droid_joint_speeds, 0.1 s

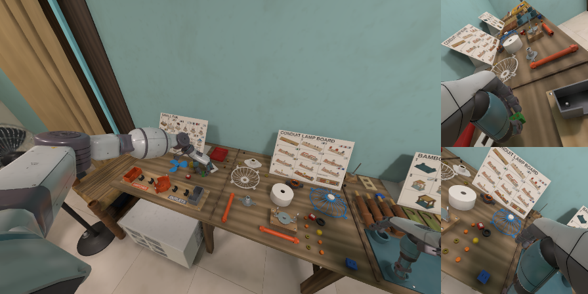R joints 31 90 -43 127 50 -50 53, 494 -430 990, -7 0 -100, 100 0 -7, 119, tips 21 -14 152, 30 130 154, 6 130 154. L joints 82 56 -97 77 123 -47 -73, 697 349 872, 1 0 -100, -29 96 0, 13, tips 22 -41 152, 34 -75 155, 9 -74 154. Torso joints 557. Base. Camera 125 29 1552, 76 27 -60, 34 -94 0

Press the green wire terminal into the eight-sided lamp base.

[0.00, 0.00, 0.00, 0.00, 0.00, 0.00, 0.00, 0.00, 0.000, 0.000, 0.000, 0.000, 0.000, 0.000, 0.000, 0.000, 0.000, 0.01, 0.02, 0.00, 0.02, 0.00, -0.01, 0.00, 1.00, 0.000, 0.000, 0.000, 0.000, 0.000, 0.000, 0.000, 0.000, 0.000, 0.000, 0.000, 0.000, 0.00]
